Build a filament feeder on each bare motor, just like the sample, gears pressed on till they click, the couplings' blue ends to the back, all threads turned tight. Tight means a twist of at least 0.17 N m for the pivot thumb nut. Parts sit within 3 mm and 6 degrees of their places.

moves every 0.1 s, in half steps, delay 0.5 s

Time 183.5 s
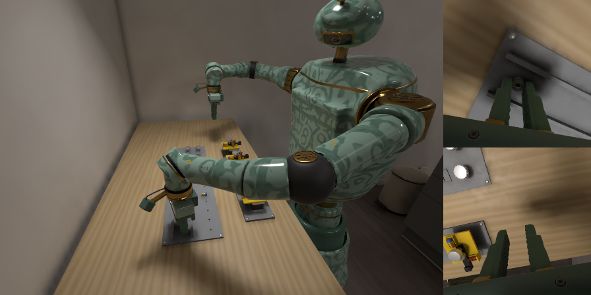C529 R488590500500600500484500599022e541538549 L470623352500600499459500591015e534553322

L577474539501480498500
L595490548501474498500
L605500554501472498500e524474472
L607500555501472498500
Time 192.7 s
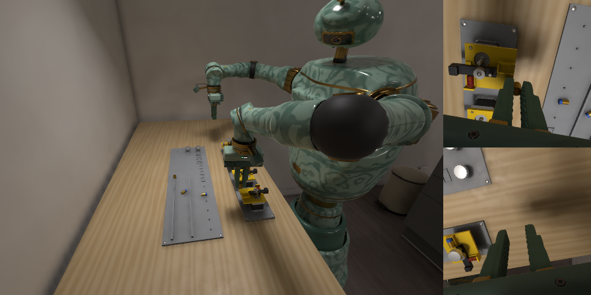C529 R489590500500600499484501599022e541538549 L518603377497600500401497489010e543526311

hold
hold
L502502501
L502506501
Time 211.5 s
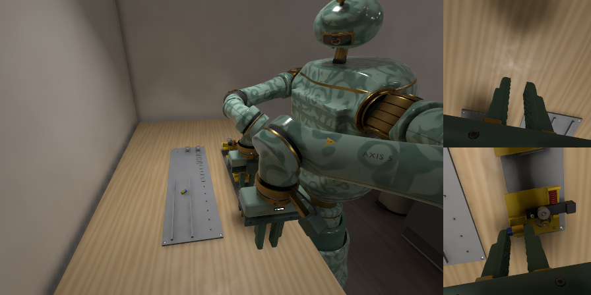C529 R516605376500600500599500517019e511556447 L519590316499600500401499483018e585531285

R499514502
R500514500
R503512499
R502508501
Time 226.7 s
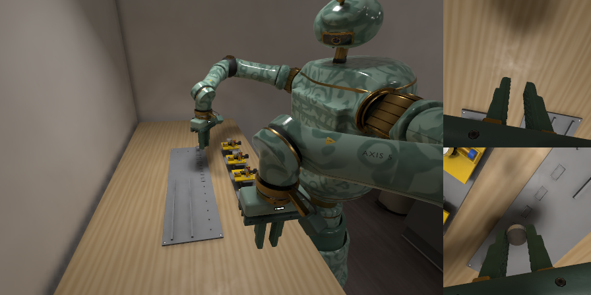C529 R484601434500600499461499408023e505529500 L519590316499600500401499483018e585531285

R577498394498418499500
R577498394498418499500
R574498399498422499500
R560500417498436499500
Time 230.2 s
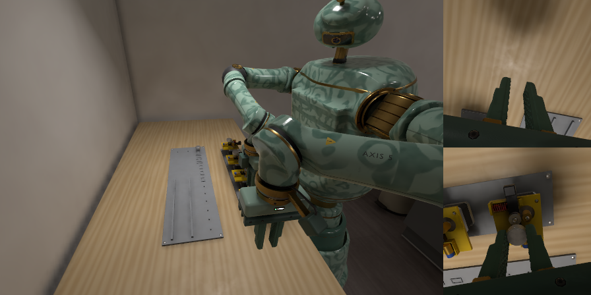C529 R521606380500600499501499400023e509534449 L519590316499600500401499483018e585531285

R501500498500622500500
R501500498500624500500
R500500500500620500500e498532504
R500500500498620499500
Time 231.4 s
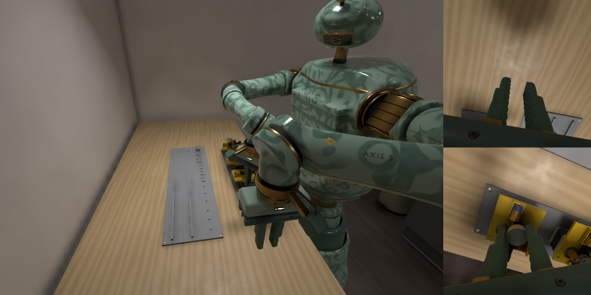C529 R521606380500600500450500587023e508549451 L519590316499600500401499483018e585531285

R499500502500622500500e500504500
R499500502500622500500e499502502
R499500502500618500500e502506501
R499502502500600500500
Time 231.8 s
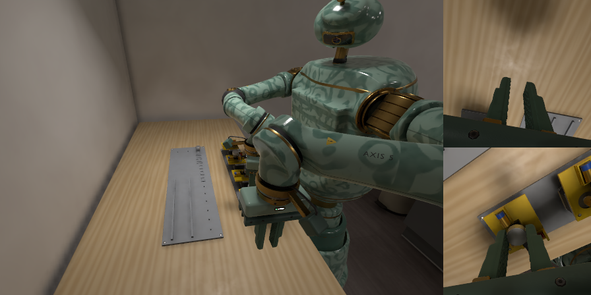C529 R521606380500600500536500593023e509556451 L519590316499600500401499483018e585531285

R501502503500576500500
R501500503500542500500
R501500503500516500500
hold
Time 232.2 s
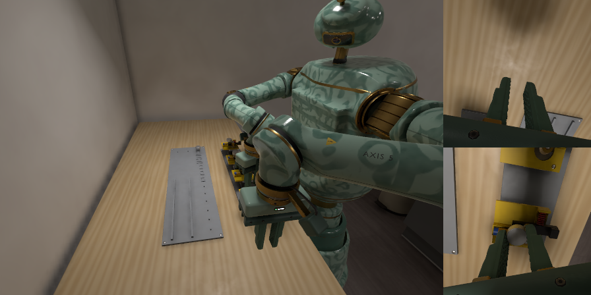C529 R521606380500600499594500533023e510557451 L519590316499600500401499483018e585531285

hold
R500500500501498498510
R500500500501492498509
R500498500500472500500
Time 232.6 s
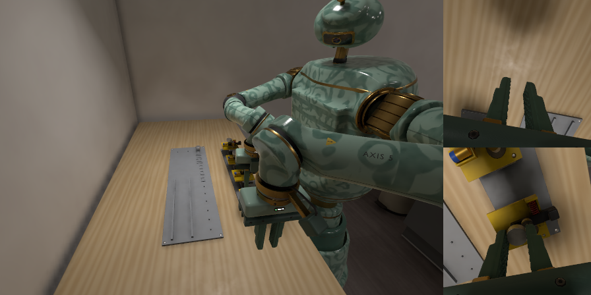C529 R521606380500600499600500498023e510560451 L519590316499600500401499483018e585531285

R502498501500448500500
R504498502500418500500
R502500501500394500500
R502500501498384499500
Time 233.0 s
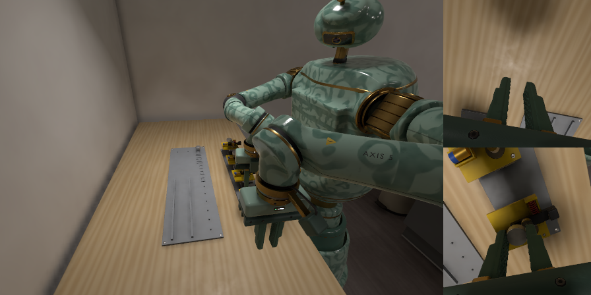C529 R521606380501600500600499499032e510559451 L519590316499600500401499483018e585531285

R502498501498382499500
R502498501499382502500
R500498500499382502500
R500498500500382500500
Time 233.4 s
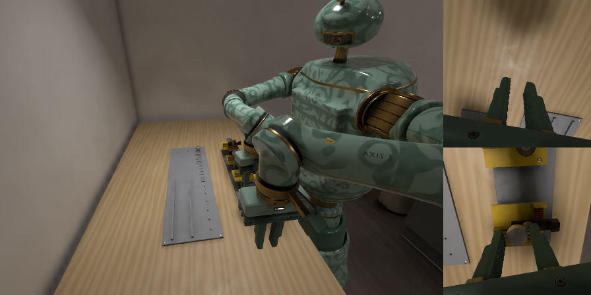C529 R521606380501600500586499551032e509555451 L519590316499600500401499483018e585531285

R500498500500380500500
R502500501498382499500e498480499
R501500503498382499500
R499498502500382500500
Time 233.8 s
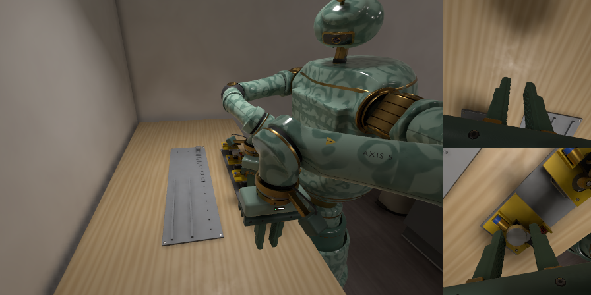C529 R521606380500600499519500598032e508547451 L519590316499600500401499483018e585531285

R500498500500382500500
R502498501500380500500
R502498501498382499500
R500498500498382499500
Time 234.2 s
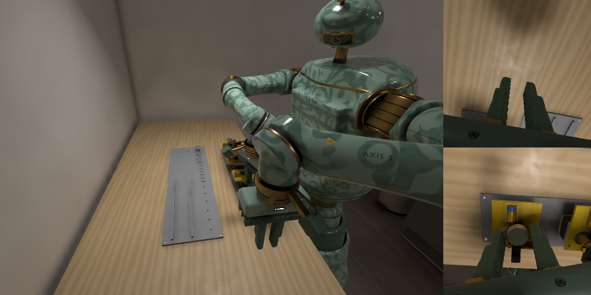C529 R521606380501600499439501579032e508542450 L519590316499600500401499483018e585531285

R500500500500382500500e503486499
R500500500500382500500
R502500501500382500500
R502498501498382499500
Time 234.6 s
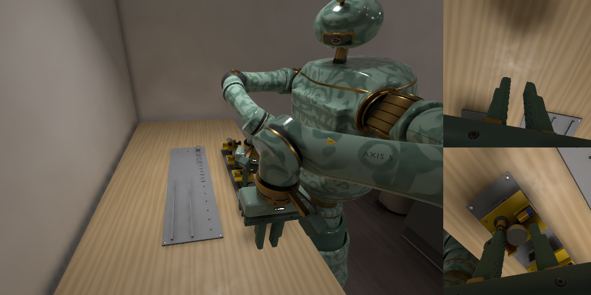C529 R521606380501600499400501506032e509537449 L519590316499600500401499483018e585531285

R500498500498382499500
R500498500499384502500
R500498500499384502500
R502500501500402500500
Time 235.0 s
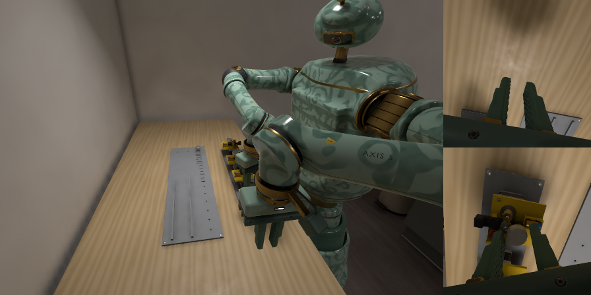C529 R521606380501600500430500429032e509533448 L519590316499600500401499483018e585531285

R500500500500430500468
R500500500500486500500
R500498500500540500500
R500498500500586500500e495516504
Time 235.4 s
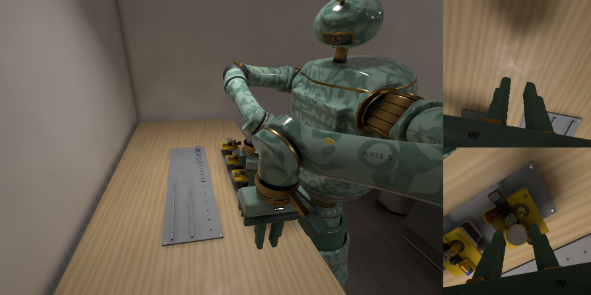C529 R521606380500600499507499400032e510529448 L519590316499600500401499483018e585531285

R502498501500610500500
R502498501500622500500
R502498501500624500500
R502498501500622500500
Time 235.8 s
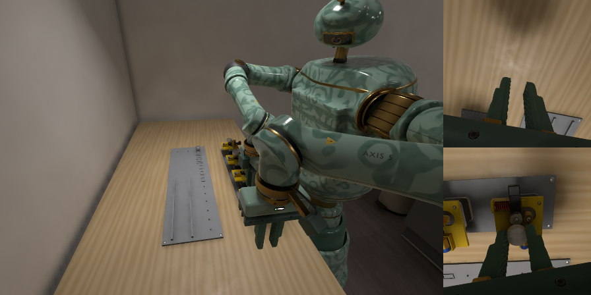C529 R521606380500600499523499403023e510529448 L519590316499600500401499483018e585531285

R502498501501622498500
R502498501501624498500
R502498501500622500500
R502498501500624500500e495526504
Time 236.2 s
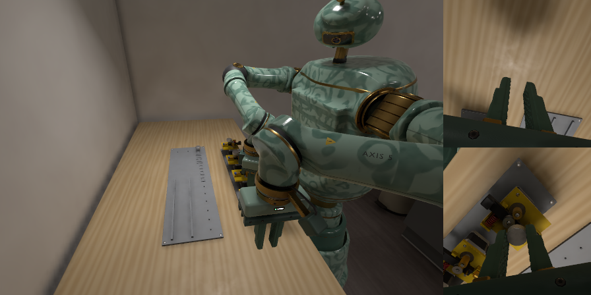C529 R521606380500600499444499417023e509532448 L519590316499600500401499483018e585531285

R502498501500622500500
R502498501500624500500
R502498501500622500500
R502498501500622500500
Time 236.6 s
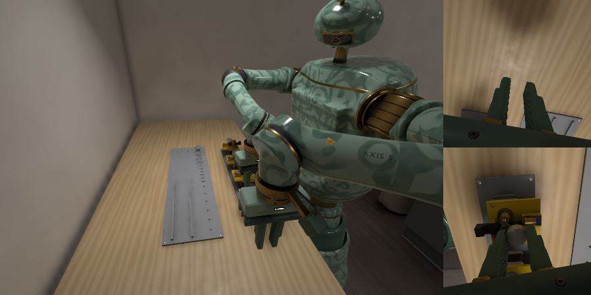C529 R521606380500600499400500491023e509536449 L519590316499600500401499483018e585531285

R502498501501622498500
R502498501501622498500e501534503
R502498501500624500500
R502498501500622500500
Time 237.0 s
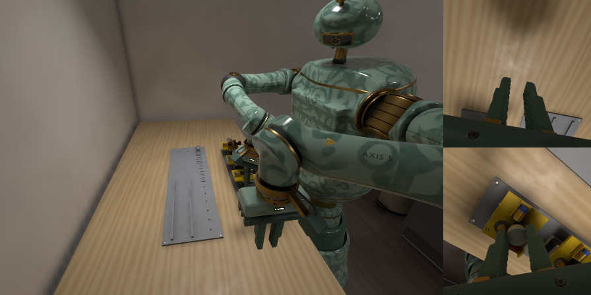C529 R521606380500600499429501571023e508541450 L519590316499600500401499483018e585531285

R502498501500622500500
R502498501500624500500
R500498500500622500500
R500498500500620500500
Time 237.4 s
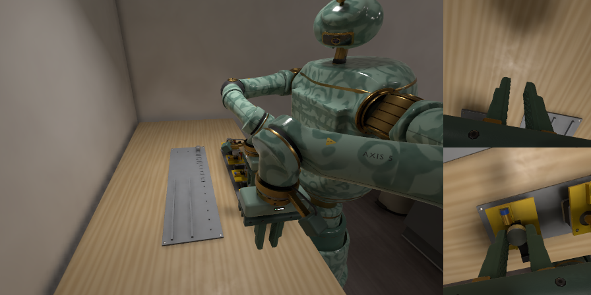C529 R521606380501600499510500600023e508547451 L519590316499600500401499483018e585531285

R500498500498618499500
R500498500498602499500
R500498500500576500500
R502498501501542498500
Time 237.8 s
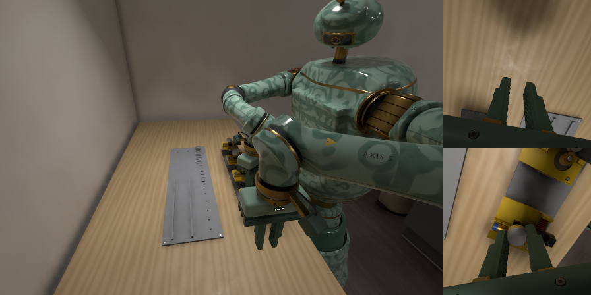C529 R521606380500600500583500555023e509553451 L519590316499600500401499483018e585531285

hold
hold
hold
R502498501500498500510
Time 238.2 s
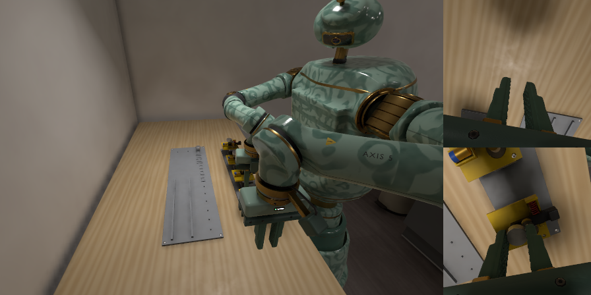C529 R521606380500600499599500487023e510559451 L519590316499600500401499483018e585531285

R502498501500492500509
R502500501500472500500e499500502
R500500500498448499500
R500500500500416500500
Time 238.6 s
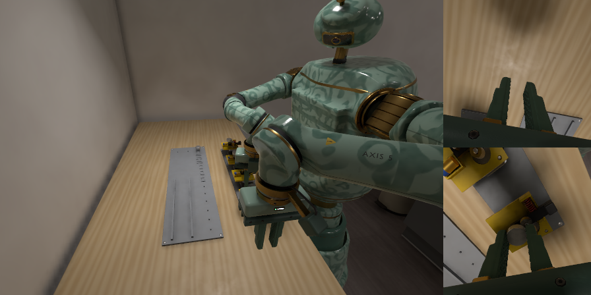C529 R521606380500600500598500480023e510559451 L519590316499600500401499483018e585531285

R500498500500392500500
R502498501500380500500
R501498503500376500500
R501498503500378500500
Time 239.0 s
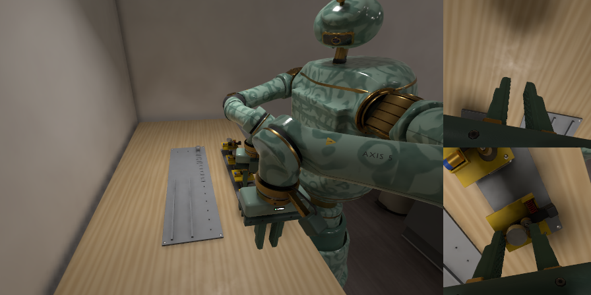C529 R521606380501600499600499499032e510559451 L519590316499600500401499483018e585531285

R502498501498380499500
R503498499498378499500e498476499
R500500500500376500500
R500500500500378500500
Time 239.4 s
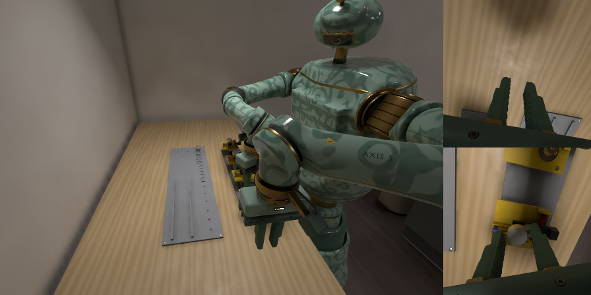C529 R521606380501600500568500573032e508551451 L519590316499600500401499483018e585531285

R499498502499376502500
R501498503497378501500
R502498501498378499500
R500498500500380500500
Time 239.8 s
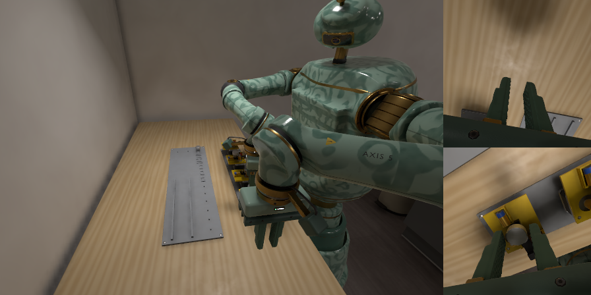C529 R521606380501600500488500599032e508545450 L519590316499600500401499483018e585531285

R500500500500378500500
R500500500500378500500e503488495
R500498500500378500500
R500498500500376500500
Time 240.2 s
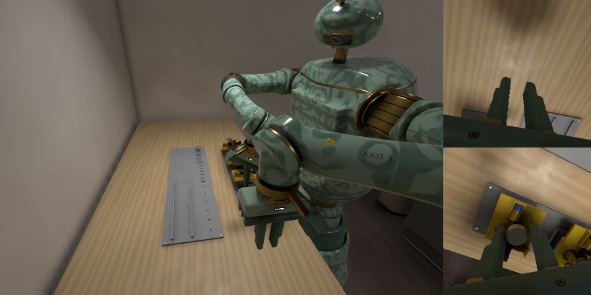C529 R521606380501600499416501554032e508539450 L519590316499600500401499483018e585531285

R502500501500378500500
R502500501498376499500
R500498500498378499500
R500498500500378500500
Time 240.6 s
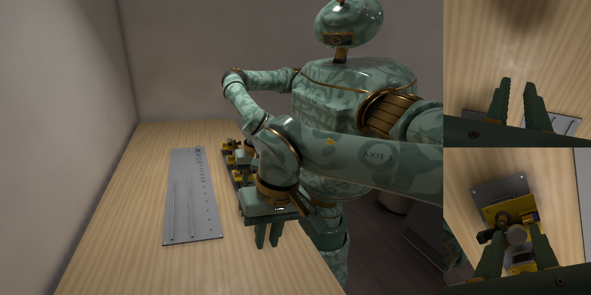C529 R521606380500600500405500469032e509535449 L519590316499600500401499483018e585531285

R502498501500382500500
R500498500500400500500
R500500500500430500468
R502500501500484500500
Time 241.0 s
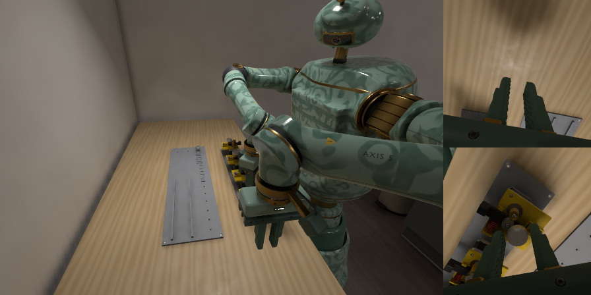C529 R521606380501600499463499407032e510531448 L519590316499600500401499483018e585531285

R502500501500538500500
R502498501500584500500e495514504
R502498501500610500500
R502498501500620500500
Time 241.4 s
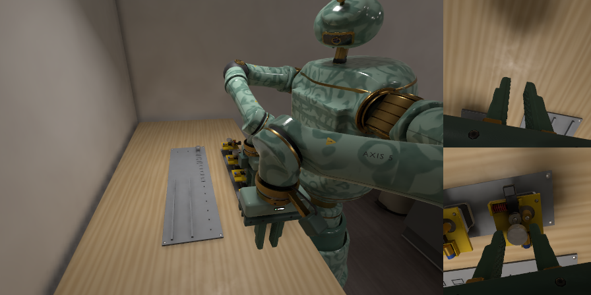C529 R521606380501600499532499405028e510529447 L519590316499600500401499483018e585531285

R502498501500624500500
R502498501500624500500
R502498501501624498500
R502498501501624498500
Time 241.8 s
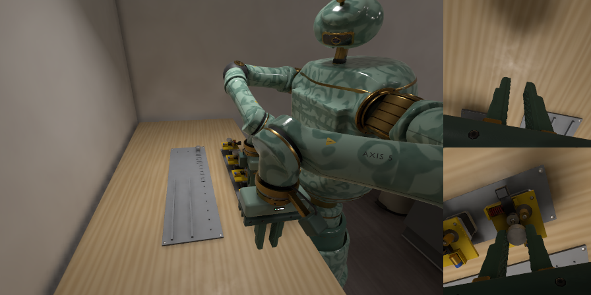C529 R521606380500600499485499401023e510531448 L519590316499600500401499483018e585531285

R502498501500622500500e496528503
R502498501500622500500
R502498501500622500500
R502498501500622500500
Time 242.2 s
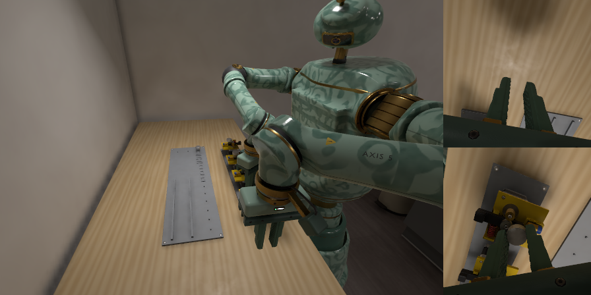C529 R521606380500600499414500449023e509533449 L519590316499600500401499483018e585531285

R502498501500624500500
R500498500500624500500
R500498500500622500500
R500498500500624500500
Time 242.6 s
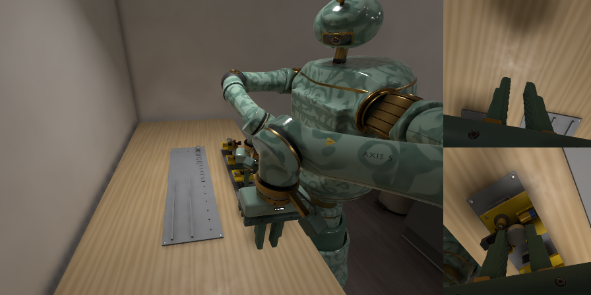C529 R521606380500600499406500534023e508539450 L519590316499600500401499483018e585531285

R500498500500624500500
R500498500500622500500
R500498500500622500500e503536504
R500498500500622500500
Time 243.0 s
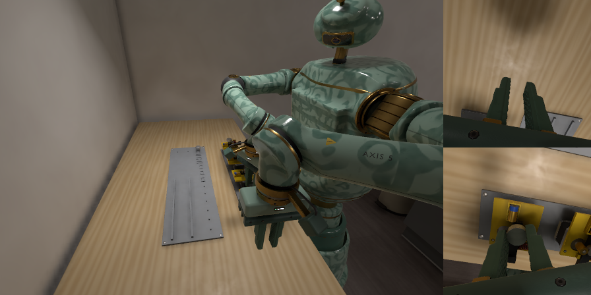C529 R521606380500600500466501594023e508543450 L519590316499600500401499483018e585531285

R500498500498622499500
R500498500498622499500
R500498500500618500500
R500498500501600498500
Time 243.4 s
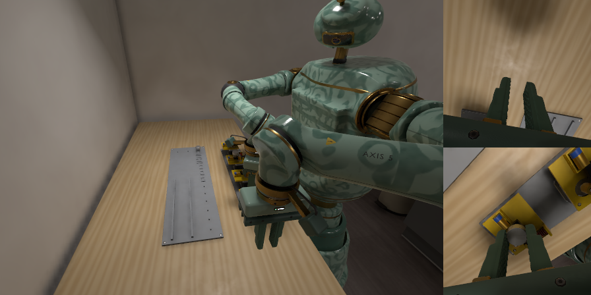C529 R521606380500600500551500586023e508550451 L519590316499600500401499483018e585531285

R502498501500576500500
R502498501500542500500
hold
hold
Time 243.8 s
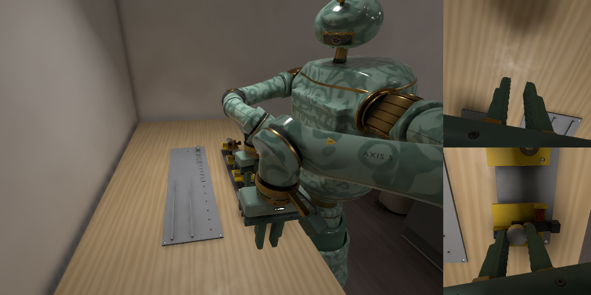C529 R521606380500600499599500516023e509556451 L519590316499600500401499483018e585531285

hold
R501498503500498500510
R501500503500492500509
R501500503500472500500
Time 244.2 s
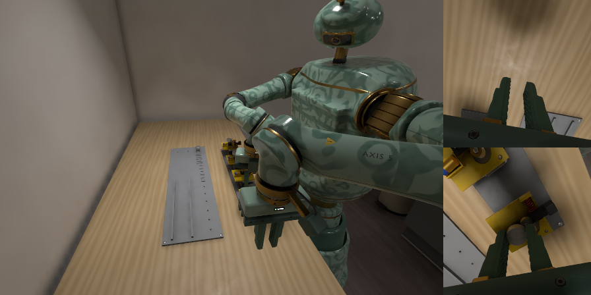C529 R521606380500600500598500480023e510559451 L519590316499600500401499483018e585531285

R500500500500448500500
R500498500500416500500
R502498501500392500500
R502498501500380500500
R502498501498378499500e496474500
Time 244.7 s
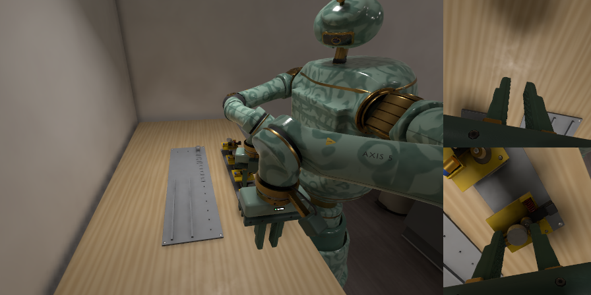C529 R521607380500600500599500485032e510558451 L519590316499600500401499483018e585531285

R500500500498376499500
R500500500500376500500
R502498501500378500500
R502498501500378500500
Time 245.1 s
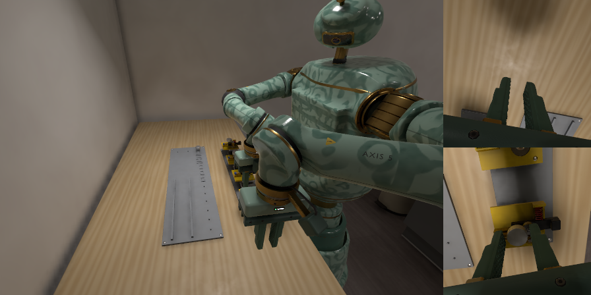C529 R521606380500600500589500546032e509552451 L519590316499600500401499483018e585531285

R502498501498378499500
R500498500498378499500
R499498502499378502500
R499500502499376502500e501480498
